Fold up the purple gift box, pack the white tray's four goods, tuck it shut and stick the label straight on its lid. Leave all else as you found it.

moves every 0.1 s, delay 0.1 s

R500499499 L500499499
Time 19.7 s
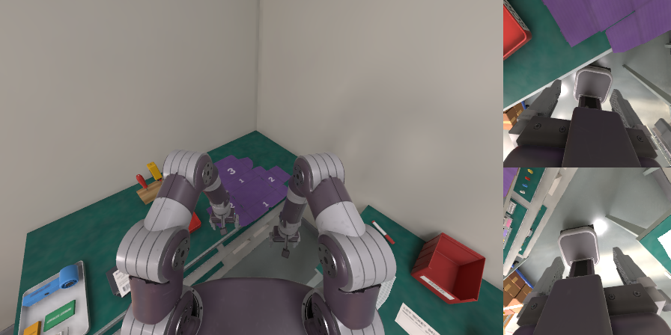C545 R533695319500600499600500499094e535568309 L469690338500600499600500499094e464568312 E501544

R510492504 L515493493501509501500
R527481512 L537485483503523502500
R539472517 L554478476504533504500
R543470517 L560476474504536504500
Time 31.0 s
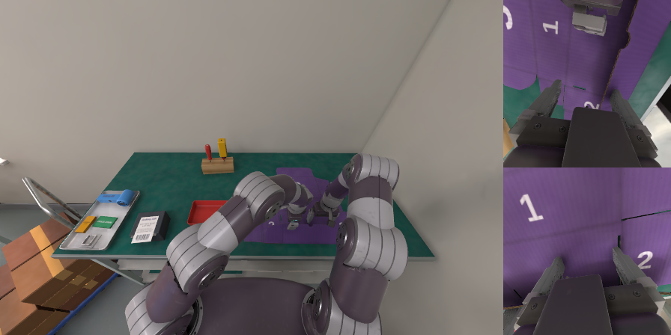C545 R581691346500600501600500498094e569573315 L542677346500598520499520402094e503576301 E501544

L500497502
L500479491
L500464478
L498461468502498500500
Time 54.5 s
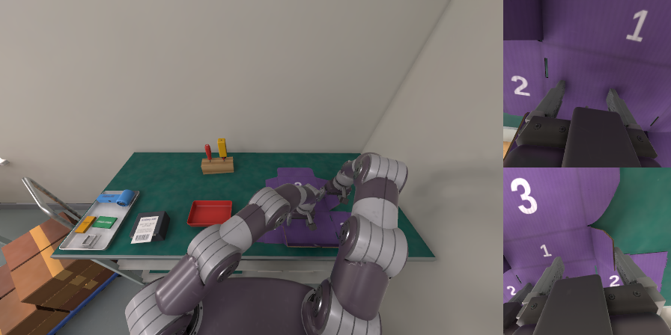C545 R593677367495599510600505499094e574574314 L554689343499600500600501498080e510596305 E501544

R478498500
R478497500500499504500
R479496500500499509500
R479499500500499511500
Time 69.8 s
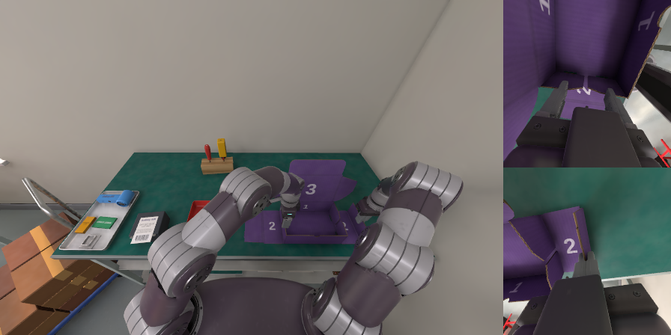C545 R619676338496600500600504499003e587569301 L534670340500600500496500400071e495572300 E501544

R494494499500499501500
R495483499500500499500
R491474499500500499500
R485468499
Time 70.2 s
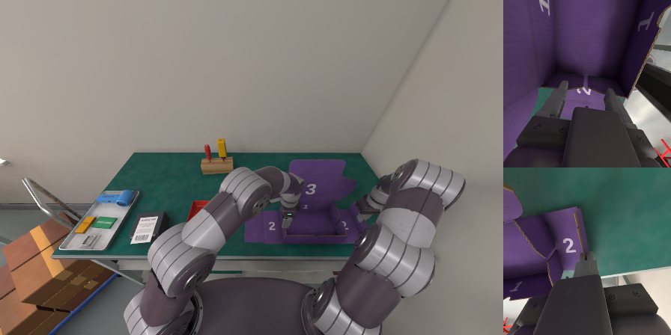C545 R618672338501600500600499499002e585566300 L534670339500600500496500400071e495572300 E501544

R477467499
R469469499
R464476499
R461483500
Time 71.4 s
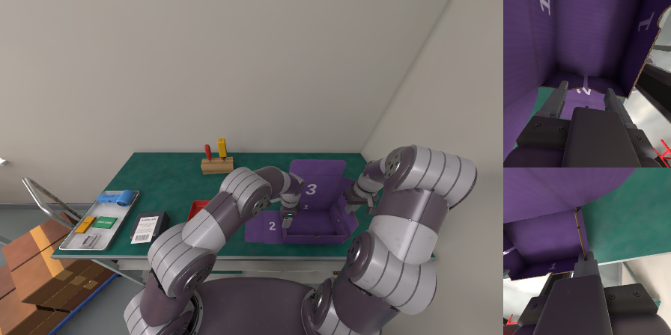C545 R597655338501600500600499499019e570552293 L535670339501600500496500400071e496572300 E501544

R464506500
R465512500500500501500
R470519499
R477526499
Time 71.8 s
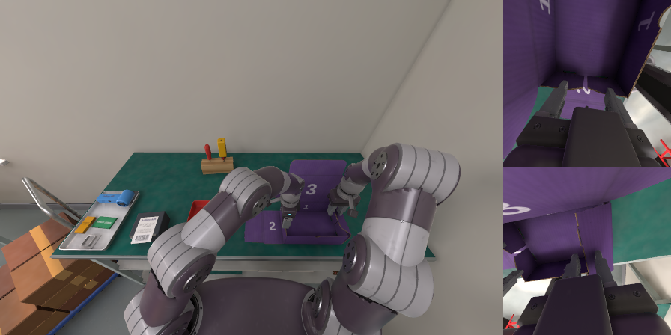C545 R584660338501600500600499500030e564551293 L535670339501600500496500400071e496572299 E501544

R484530499
R489530501503500501500
R491529503506500501500
R493521503507500500500
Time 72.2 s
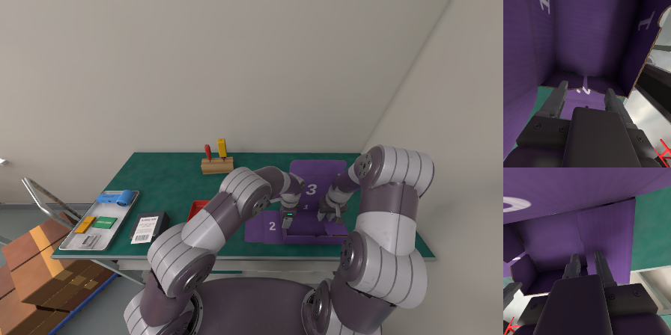C545 R577672338500600502600500500030e563556299 L535670339500600500496500400071e496572299 E501544

R496510501
hold
hold
hold
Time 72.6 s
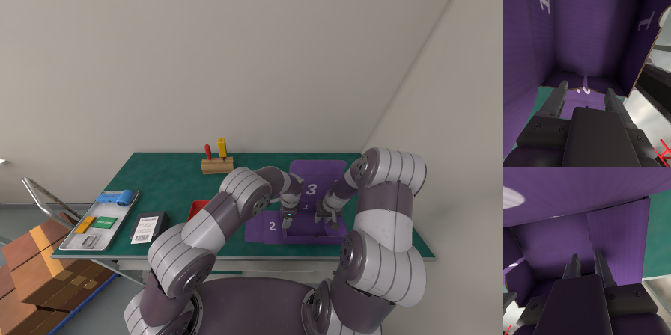C545 R576676339500600507600500500030e564559301 L535670339500600500496500400071e496572299 E501544

R503507502504500501500
R508515505508500501500
R512517506510500500500
R515514505510500499500
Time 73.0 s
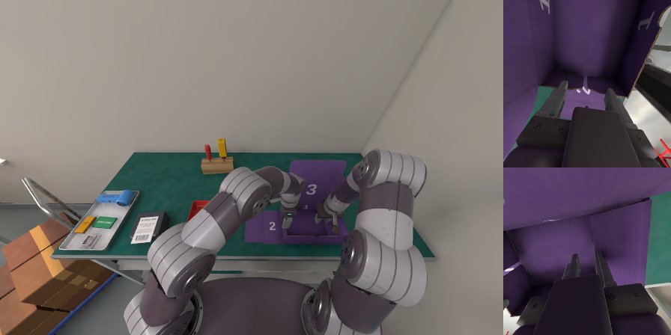C545 R579680340499599514600501500030e566561301 L535670339500600500496500400071e496572299 E501544

R517512504509500499500
R517510504508500499500
R516507503507500500500
R515506503506500500500
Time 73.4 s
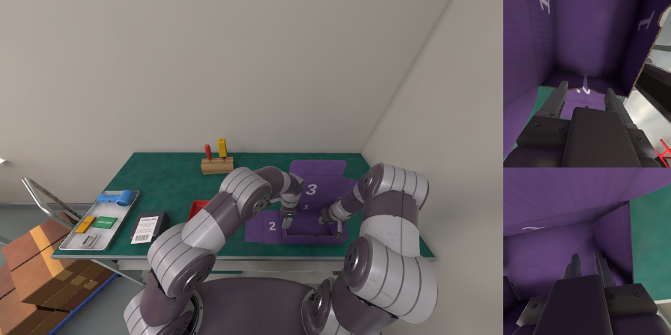C545 R585686342500597525600500499029e570567298 L535670339501600500496500400071e496572300 E501544

R512504503
R508503502
hold
R504502501
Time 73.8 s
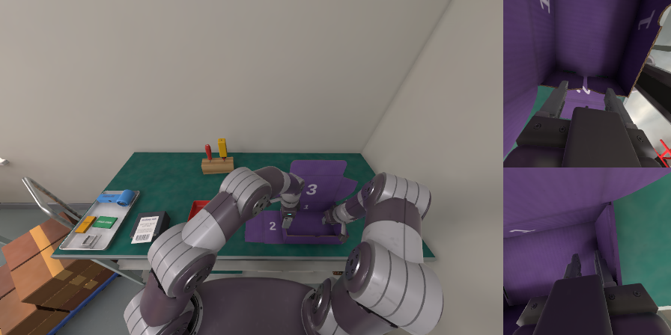C545 R589687342500596529600500499028e572571295 L535670339501600500496500400071e496572300 E501544

hold
hold
R503501501
R503502501
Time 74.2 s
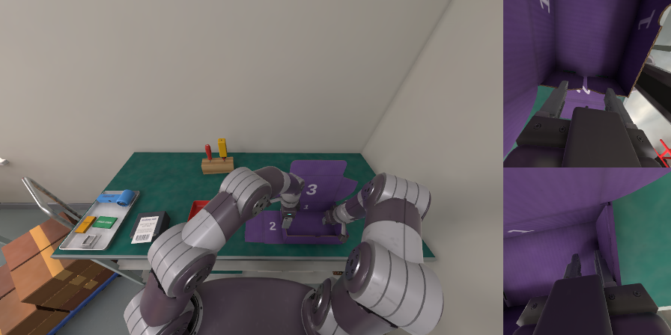C545 R589687342500596529600500499029e572572295 L535670339501600500496500400071e496572300 E501544

R503505501
R504507501
R504509501
R503511501
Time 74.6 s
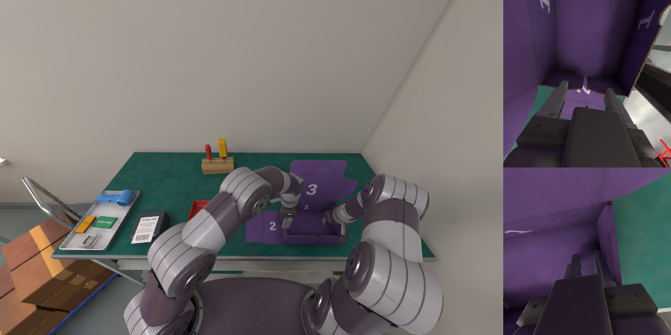C545 R590688343501596529600499499028e572573296 L535670339501600500496500400071e497572300 E501544

R503513501
R503514500
R502513501
hold
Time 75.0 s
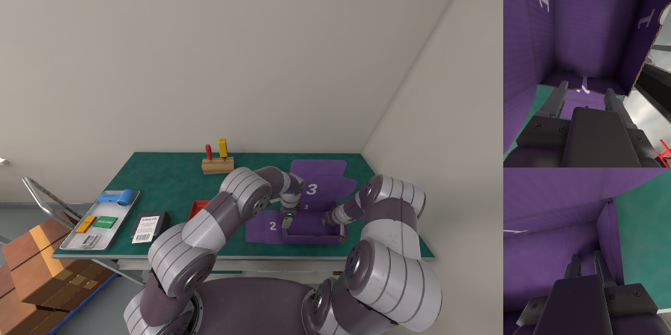C545 R591690343503596529600497499028e573574297 L535670339501600500496500400071e497572300 E501544

hold
R501510501 L501493497500500501523
R500509501 L499481498500498501500
L490480502501485500500
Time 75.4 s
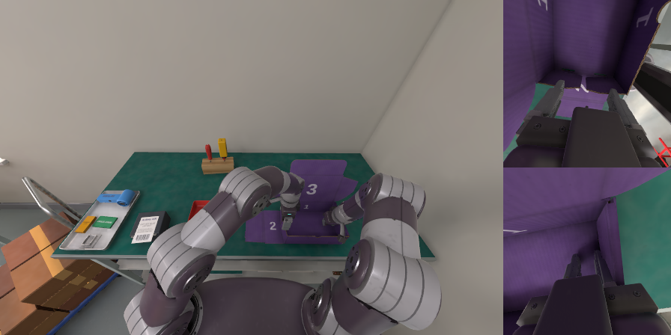C545 R590690343503596528600497499028e572574297 L535668339500600499497499400094e497572300 E501544

L478490504500470500500
L471497505500462500500
L471499505500461501500
L471501504499461501500
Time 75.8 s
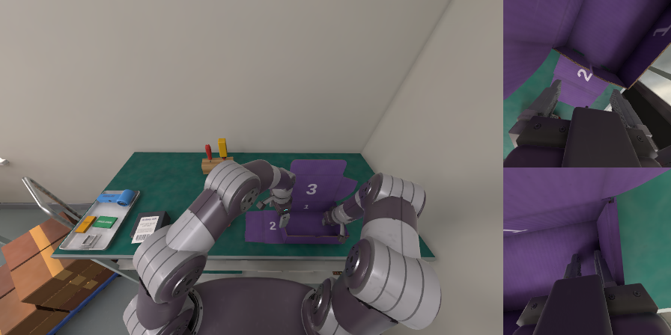C545 R590690343503596528600497499029e572574297 L525664340501600500538500407094e491566298 E501544

L472505503499462500500
L473514503499462499500
L474522502499462499500
L475527501498462499500
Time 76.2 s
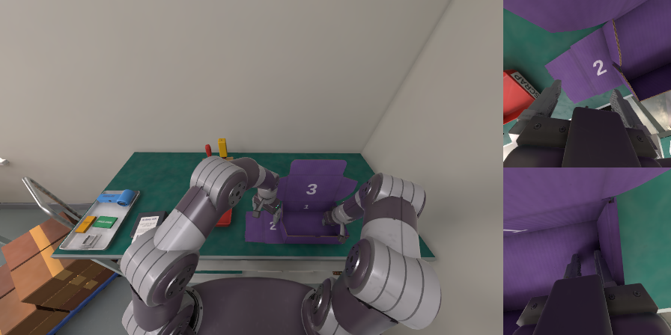C545 R590690343503596528600497499029e572574297 L513668341502600500581498442094e484564300 E501544

L475530501499462498500
L479537501499467498500
L484541500499474499500
L492532500500485500500
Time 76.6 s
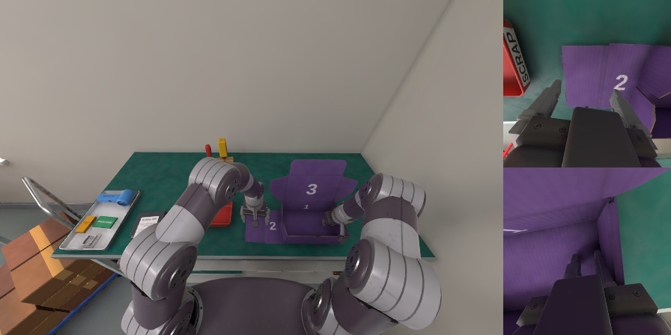C545 R590690343503596528600497499029e572574297 L503682341505600499599495489094e481569305 E501544

L498519500
L501509500
L502506500
hold
